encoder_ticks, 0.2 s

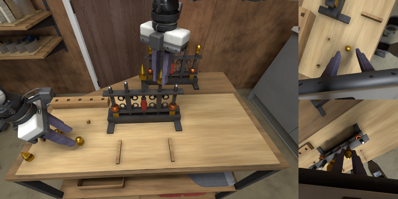R joints 118 11 -115 70 -57 83 90, 527 -62 241, 0 1 -100, -64 -77 0, 24. L joints 90 73 -100 118 -91 66 -16, 415 270 84, 14 -24 -96, -87 -49 0, 52. Torso joints 362. Base. Head -3 46. Camera 150 -4 532, 70 -4 -72, -5 -100 0
3393,2176,736,2845,1399,2993,3078,24,3067,2874,911,3396,1014,2795,1866,52,362,0,0,2048,2014,2570

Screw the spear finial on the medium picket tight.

3393,2180,737,2847,1399,2990,3078,18,3025,2844,895,3373,974,2749,1882,52,362,0,0,2048,2015,2570
